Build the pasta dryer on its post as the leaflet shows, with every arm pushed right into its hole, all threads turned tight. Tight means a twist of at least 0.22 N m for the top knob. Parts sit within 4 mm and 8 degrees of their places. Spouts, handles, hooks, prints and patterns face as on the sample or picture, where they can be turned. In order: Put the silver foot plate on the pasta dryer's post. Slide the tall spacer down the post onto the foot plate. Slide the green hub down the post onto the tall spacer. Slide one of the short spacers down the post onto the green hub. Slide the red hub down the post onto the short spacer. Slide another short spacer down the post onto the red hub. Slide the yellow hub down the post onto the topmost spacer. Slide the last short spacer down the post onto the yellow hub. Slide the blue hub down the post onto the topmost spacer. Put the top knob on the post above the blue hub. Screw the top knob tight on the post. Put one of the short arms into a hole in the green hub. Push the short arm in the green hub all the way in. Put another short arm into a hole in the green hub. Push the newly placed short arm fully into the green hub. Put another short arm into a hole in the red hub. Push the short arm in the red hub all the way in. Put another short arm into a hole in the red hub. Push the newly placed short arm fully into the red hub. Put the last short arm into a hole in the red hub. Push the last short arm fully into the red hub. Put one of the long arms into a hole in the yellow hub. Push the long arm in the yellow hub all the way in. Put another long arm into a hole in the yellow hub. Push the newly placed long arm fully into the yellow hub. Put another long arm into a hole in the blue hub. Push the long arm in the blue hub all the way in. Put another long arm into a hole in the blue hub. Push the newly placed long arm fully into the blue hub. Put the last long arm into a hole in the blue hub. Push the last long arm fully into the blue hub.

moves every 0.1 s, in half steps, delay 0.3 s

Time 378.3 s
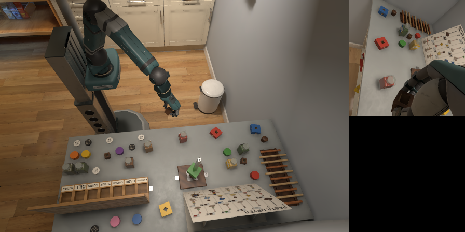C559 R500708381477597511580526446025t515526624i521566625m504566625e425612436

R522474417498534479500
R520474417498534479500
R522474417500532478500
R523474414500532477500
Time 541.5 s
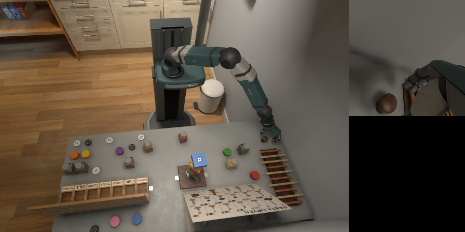C559 R653762368497600494589500454057t515510624i521583626m504582626e570652418

R501530502t499500500i500499500
R500526500t500499500i500501500
hold
R500504500
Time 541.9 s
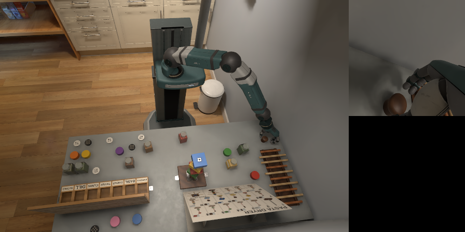C559 R654769369497600494589500455053t515513624i521581625m504581626e572657417

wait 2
Rt500505500i500495500m500495500
hold
Rt500505500i500495500m500495500
Rt500504500i500495500m500495500
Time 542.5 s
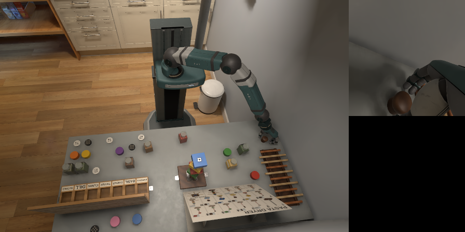C559 R654772369497600494589500455054t515512624i521581625m504581626e573660416

Rt500504500i500495500m500495500
Rt500504500i500495500m500495500
Rt500504500i500495500m500494500
Rt500504500i500495500m500494500
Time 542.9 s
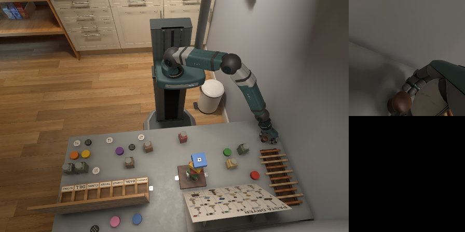C559 R654771369497600494589500455043t515517625i521576625m504575626e573660416

Rt500505500i500495500m500494500
Rt500502500i500499500m500499500
Rt500506499i500497499m500499499
Rt501510498i500495499m500498499
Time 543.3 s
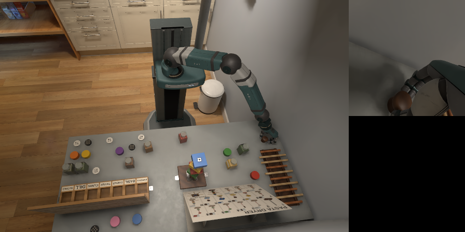C559 R654771369497600494589500455033t515521625i521570626m504568626e573660416

Rt501512497i500493498m500497498
Rm500496498
Rt500512497i500492498m500494498
Rt500512498
R500496500m501495499
R500480500
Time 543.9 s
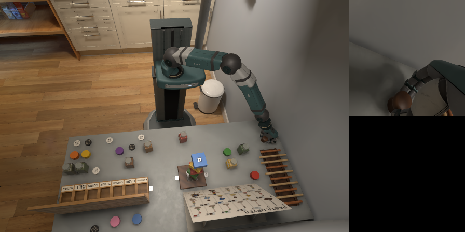C559 R654771369497600494589500455031t515522624i521569625m504568625e573660416

R497460499
R492442497
R483436494500502500500
R464436484500506500500
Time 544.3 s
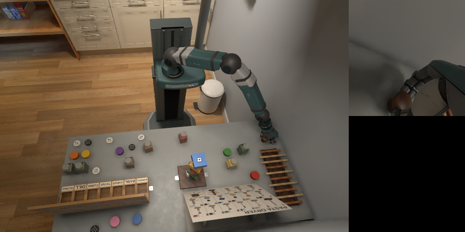C559 R654770369497600494589500455031t515522624i522568625m504567625e573659417

R441442475500510500500
R425442467500512500500
R418438465501512502500
R415436462501514502500
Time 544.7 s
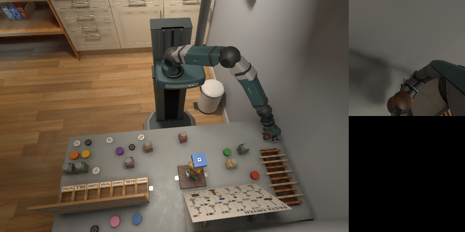C559 R652760368497600494589499454031t515522625i522568625m504567625e568649418

R412436461501516502500t502512498
R410436460500516500500
R410436462500516500500
R412436461501516502500
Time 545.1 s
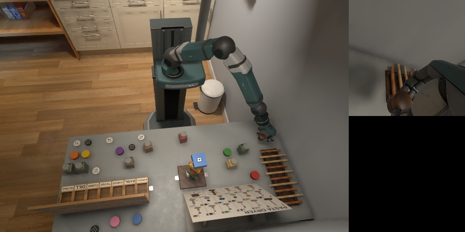C559 R637747362497600494585499447031t515522625i522568625m504567625e557636418

R412434461501516502500
R411434459501516502500
R410436460501518502500
R410436460500518500500
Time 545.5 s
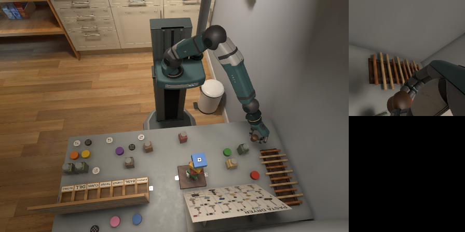C559 R617733353497600494577499436031t516522625i522568625m504567625e545625420

R410436460500518500500
R410434460501518502500
R411436459501518502500
R411436459500518500500
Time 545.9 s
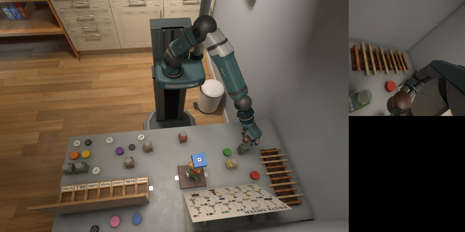C559 R600719345496600495569499427031t516522625i522568625m504567625e533617423

R410436460500518500500
R408436461500518500500
R407436459500518500500
R406442457501520502500
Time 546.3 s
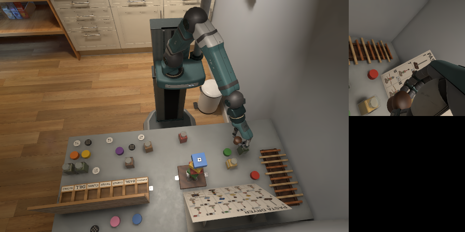C559 R582706338495600496559499419031t516522625i522568625m504567625e524612428

R405448455501520502500
R402456452500520500500
R400464451500522500500
R396478448500522500500
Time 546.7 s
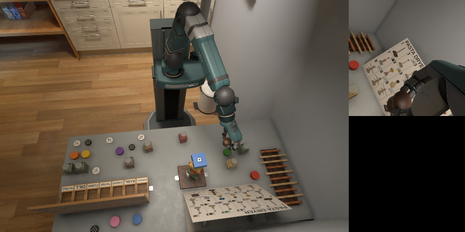C559 R564693330495600497547499412031t516522625i522568625m504567625e517610431

R396488446500522500500
R400494446498520501500
R410498451498518501500
R430498463500512500500
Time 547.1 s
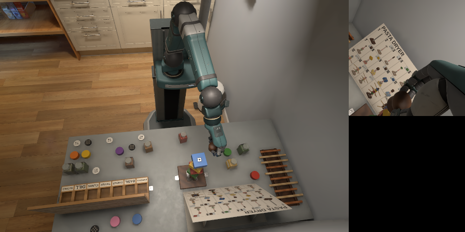C559 R544686320494600498533500406031t516522625i522568625m504567625e513610430

R449500474501508502500
R472500487
R488500496498502501500
hold
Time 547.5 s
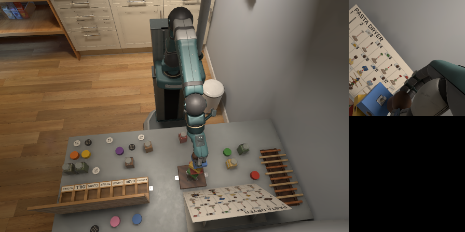C559 R527685310494600498521500402031t516522625i522568625m504567625e510612424

hold
R519500504501496502500
R537500507501490502500
R549502509501488502500
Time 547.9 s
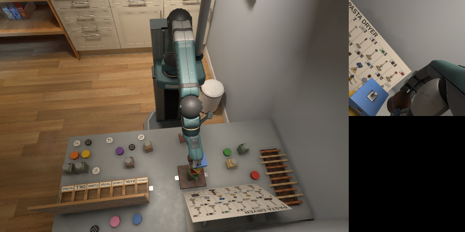C559 R524685309494600498519499402031t516522625i522568625m504567625e509612423

R544504509501490502500
R530510506500492500500
R514516503
R504516500
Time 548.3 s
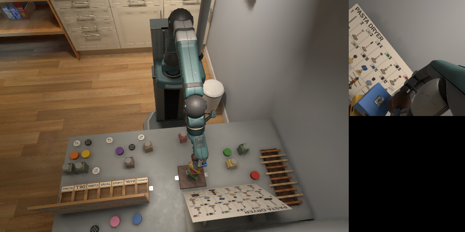C559 R530685310493600498524500403031t516522625i522568625m504567625e510612423

R501512502
R500508500
R500508500
R500510500
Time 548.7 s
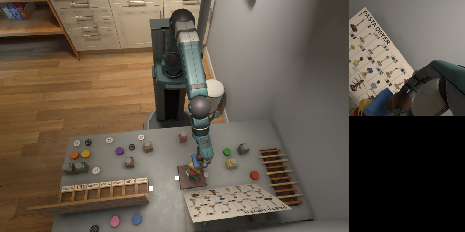C559 R533688311492600498527500404031t516522625i522568625m504567625e511612423

hold
hold
R500502500
R500498500
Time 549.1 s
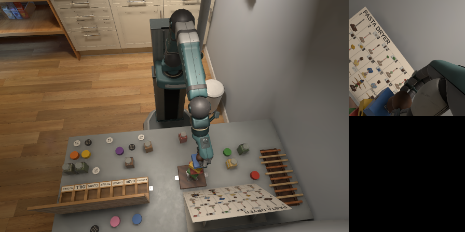C559 R533688311492600497527500404031t516522625i522568625m504567625e511613423

R499496498
hold
R502498499
R503500501
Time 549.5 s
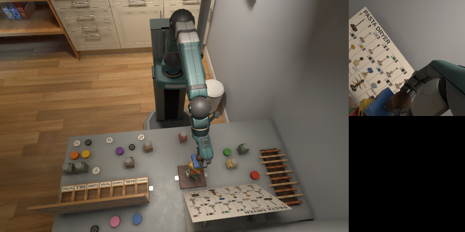C559 R533688311492600498527500404031t516522625i522568625m504567625e511613423

hold
R499500503
hold
R497500503500500500500
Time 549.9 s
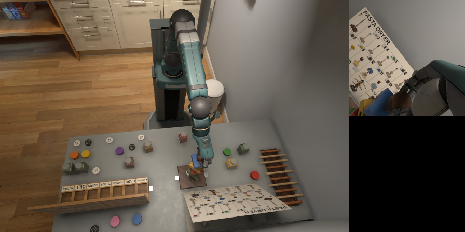C559 R534688310492600498527500404031t516522625i522568625m504567625e511613423

R496500501
R497500499
R499500496
hold
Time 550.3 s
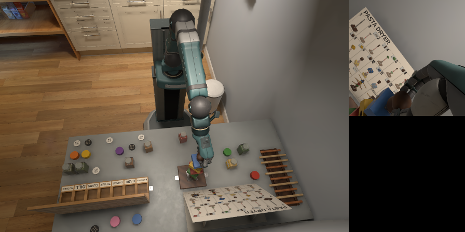C559 R533688311492600498527500404031t516522625i522568625m504567625e511612423

R501500497
R502500499
R502502499
R503502501
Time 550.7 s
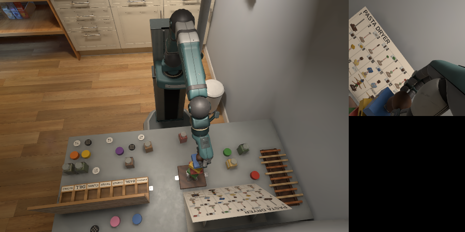C559 R533688311492600498527500404031t516522625i522568625m504567625e511613423

hold
R501502504t500512498i499493499m500496499
R500502504
R497502503
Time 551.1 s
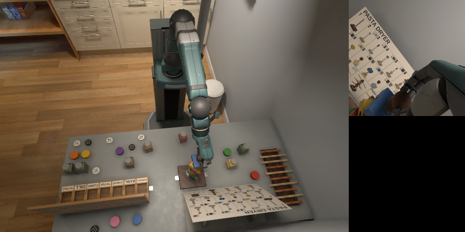C559 R534688310492600498527500404031t516522625i522568625m504567625e511613422

hold
R497500497
hold
R499502496
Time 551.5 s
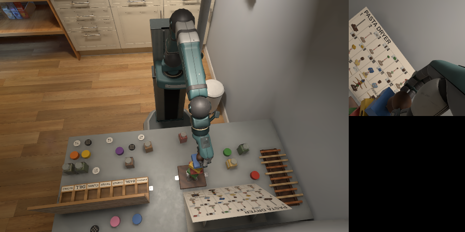C559 R533689311492600498527500404031t516522625i521569626m504567626e511612423

R499502498
R502502499
hold
R500500500
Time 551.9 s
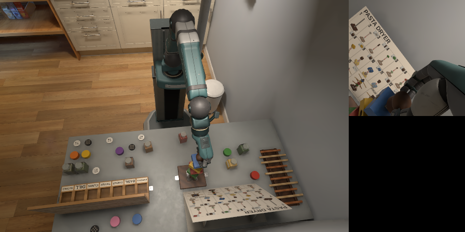C559 R533689311492600498527500404031t516522625i521569626m504567626e511613423

hold
hold
R500500500
R500504500
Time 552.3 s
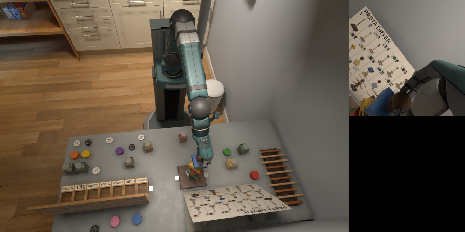C559 R533689311492600498527500404031t516522625i521569626m504567626e511613422

R500508500
R500512500
R500510500
R500510500
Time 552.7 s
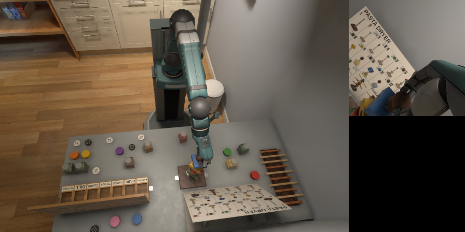C559 R533689311492600498527500404031t516522625i521569626m504567626e511613422

R499510498
hold
R499500498
hold
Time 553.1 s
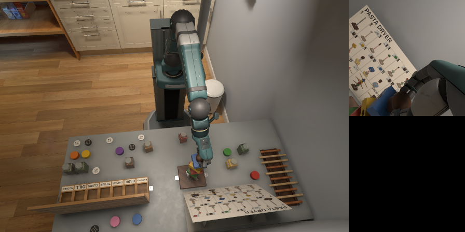C559 R534691311492600498527500404030t516522625i521568626m504567625e511613422

hold
hold
hold
hold
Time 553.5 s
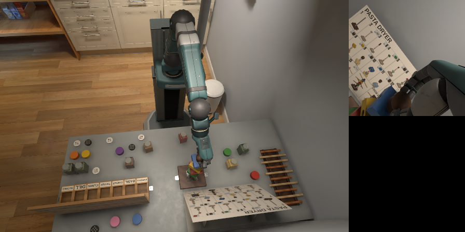C559 R534691311492600498527500404030t516522625i521568626m504566625e511613422

Rt500510498i499495499m500498500
Rt500504500i500498500m500499500
Rt500499500i500501500m500501500
Rt500497500i500503500m500503500
Rt500495500i500505500m500505500
Rt500492499i500511499m500511499
Rt499494499i500508499
Rt499498500i500505500m500506500
Rt500501500
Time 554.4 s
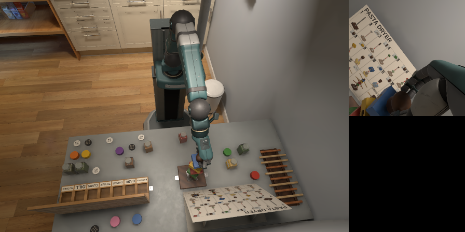C559 R533691311492600498527500404039t516517625i521572626m504570626e511613422

Rt500502500
R500500500501498502500
R500494500503490507500
R503486501506478515500t500501500
R504488500511460528500
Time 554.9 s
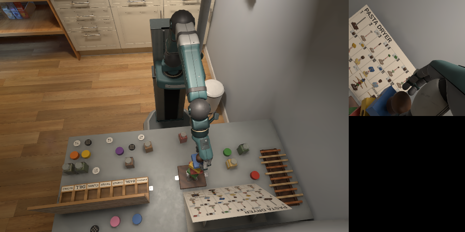C559 R533691311492600498527500404049t515514625i521579626m504578625e511613422

R505496502514444537500
R506502500516434541500
R505502502517430538500
R506500504516428537500
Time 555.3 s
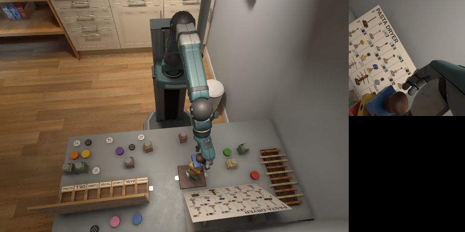C559 R533689311482598500541507409049t515515625i521579626m504578625e512614420

R504502505518426536500
R502502506519426533500
R502502506520424529500
R502500506521422526500
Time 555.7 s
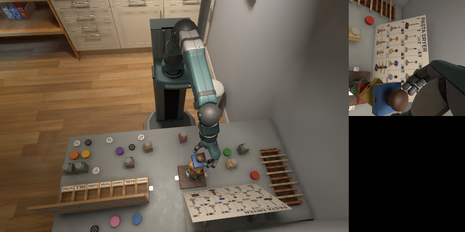C559 R534689311456590495573533440048t515515625i521579626m504578625e515618414

R500502504522422524500
R497502503521422520500
R495500504522420517500
R496498506522420513500
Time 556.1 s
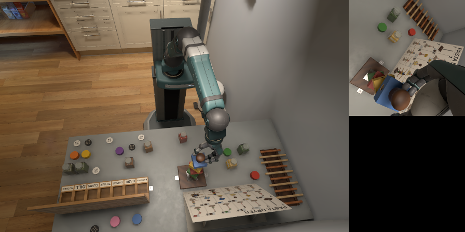C559 R534689312445580479583555490048t515515625i521579626m504578625e518622408

R494500507521420509500
R493504505513418506500
R491506504505418502500
R489506504500418500500
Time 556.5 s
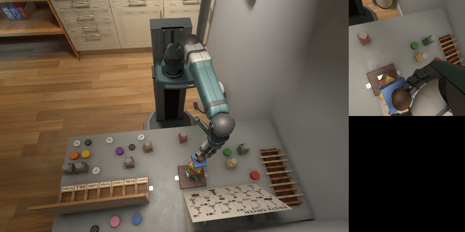C559 R534689312450578463569562537048t515515625i521579626m504578625e519626403

R488506502500420500500
R492506501500432500500
R494504500500448500500
R498502501500470500500
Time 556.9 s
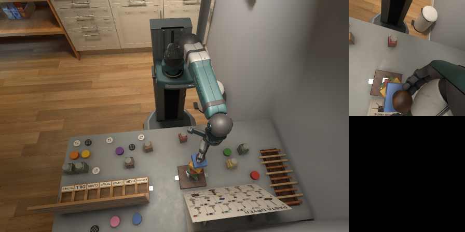C559 R533690312478580444529560574048t515515625i521579626m504578625e518625405

hold
R500500500
hold
Rt500505500i500495500m500495500
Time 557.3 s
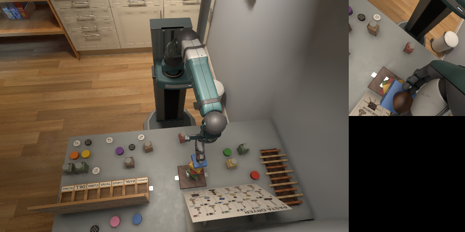C559 R532691312501580440499560580048t515515625i521579626m504578625e517623407

hold
Rt500505500i500494500m500495500
Rt500504500i500494500m500495500
Rt500504500i500494500m500495500
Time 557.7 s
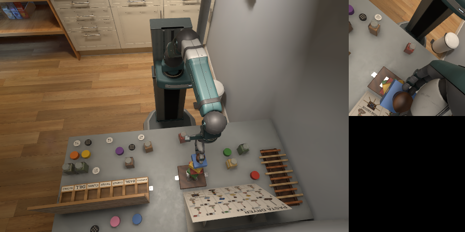C559 R532691312501580440499560580044t515517625i521577626m504576625e517623407

Rt500504500i500494500m500499500
R499500498t500505500
Rt500505500i500499500
Rt500502500
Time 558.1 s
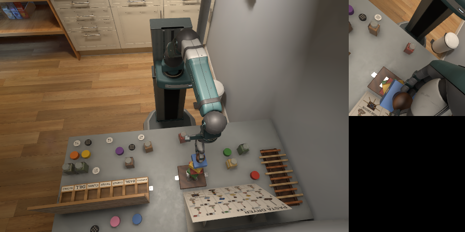C559 R532691312501580440499560580034t516522625i521570626m504572626e517623407

Rt500504499i500493498m500497499
R500502500500502500500t500506498i499491498m500496499
R504500499500522500500m500495499
R508498499500548500500
R512500498500578500500t501506499
R515500494498598501500
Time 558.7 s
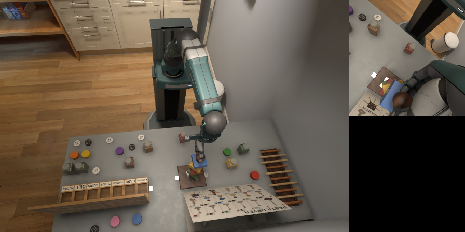C559 R532691312501580440499560580030t515525625i521568626m504572625e517623407

R513500491498608501500
R513500489498612501500
R509502486500612500500
R507502484498612501500
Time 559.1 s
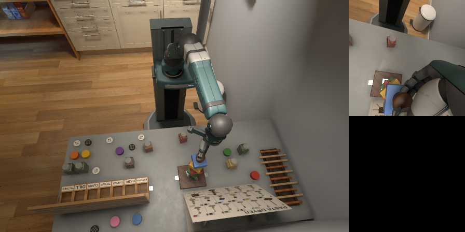C559 R533691313467580450543560567028t516526624i521568626m504572626e519625404

R504502481498612501500
R501502480498612501500
R497502482498612501500
R494502483498612501500
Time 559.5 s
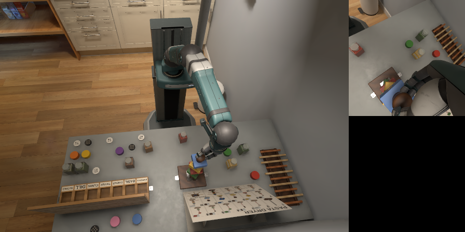C559 R534691312441580488578560517028t516526624i521568626m504571626e521633397

R490500485498612501500
R486500486500612500500t498505499
R485500489500612500500
R484502491500612500500
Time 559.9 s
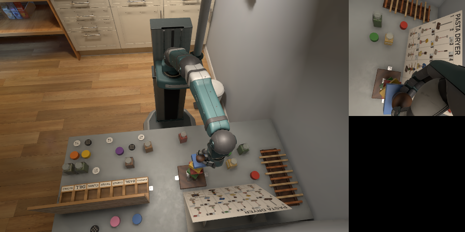C559 R535691311449580533567560457028t517526624i521568626m504571625e521641390

R481500495498612501500
R480500497500612500500
R481500501500612500500
R480500503500612500500
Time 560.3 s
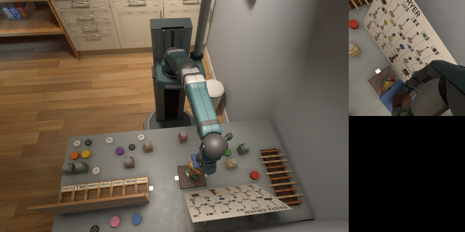C559 R534691310487580559518560422028t516526624i521567626m504570625e518644388

R481500507500612500500
R485500510500612500500
R488500513500612500500t499507499i500494499m500499500
R491500514500612500500
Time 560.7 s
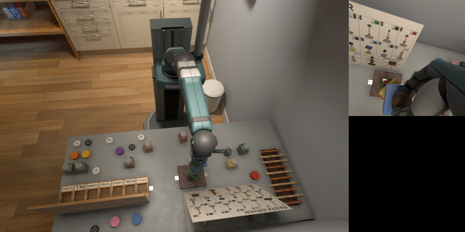C559 R533691309532580551457560432028t516525624i521567626m504569625e514637392

R493502516500612500500t499509498m500498499
R496502517500612500500t500510498i499493498
R500502517502612499500
R504502516502610499500t502511497i499492497m500497499
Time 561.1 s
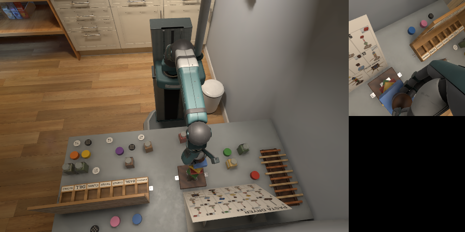C559 R532691310559580513422560482028t515525625i522566626m504570625e512629399

R508500514502610499500t502512497
R509500513502606499500
R510502509502590499500
R508502505500568500500
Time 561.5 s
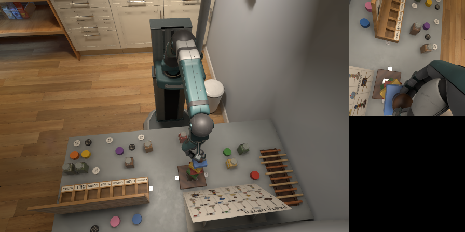C559 R531691311551580467433561542027t514526624i521566625m504570625e513623406

R507502502500538500500
hold
hold
R503502497500500500500
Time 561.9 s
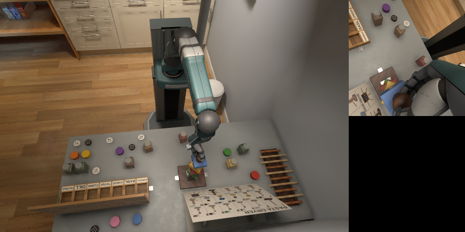C559 R532691312525580445467561572027t515526624i521566625m504570625e515621408

hold
hold
R502500499500500500500
hold
